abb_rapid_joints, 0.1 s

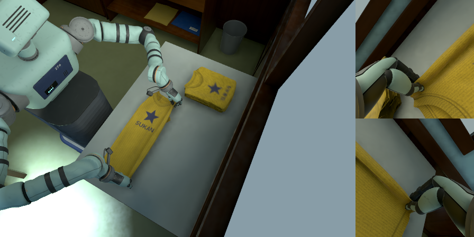R joints 89 69 -79 107 -149 71 -128, 610 -212 32, 0 -1 -100, 100 0 0, 0, tips 13 28 105, 18 40 105, 4 41 106. L joints 61 57 -40 106 69 -92 80, 612 216 31, 1 0 -100, -100 0 -1, 0, tips 13 -28 105, 18 -40 105, 3 -39 106. Torso joints 128. Base. Camera 846 -211 912, -19 38 -91, 88 47 1
T_ROB_R: MoveAbsJ [88.5,68.9,-79.1,107.1,-148.5,71.1,-127.6], vmax, fine, tool0;
T_ROB_R: g_MoveTo 0.3;
T_ROB_R: Set_thumb [12.6,28.1,105.1];
T_ROB_R: Set_index [17.8,40.4,105.0];
T_ROB_R: Set_middle [3.7,41.4,105.6];
T_ROB_L: MoveAbsJ [61.1,57.1,-39.7,105.8,69.2,-92.0,80.5], vmax, fine, tool0;
T_ROB_L: g_MoveTo 0.0;
T_ROB_L: Set_thumb [12.5,-28.3,105.1];
T_ROB_L: Set_index [18.0,-39.7,104.7];
T_ROB_L: Set_middle [3.4,-39.0,105.6];
Set_torso [127.6];
Set_base [0.0,0.0,0.0];

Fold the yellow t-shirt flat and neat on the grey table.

T_ROB_R: MoveAbsJ [88.5,68.6,-79.1,106.6,-148.5,70.9,-127.7], vmax, fine, tool0;
T_ROB_R: g_MoveTo 0.0;
T_ROB_R: Set_thumb [19.6,73.3,76.0];
T_ROB_R: Set_index [13.8,11.7,86.0];
T_ROB_R: Set_middle [4.6,25.4,95.5];
T_ROB_L: MoveAbsJ [61.3,56.9,-39.8,105.1,69.0,-91.7,80.1], vmax, fine, tool0;
T_ROB_L: Set_thumb [19.4,-73.1,76.1];
T_ROB_L: Set_index [13.0,-12.3,85.5];
T_ROB_L: Set_middle [5.2,-23.6,95.4];
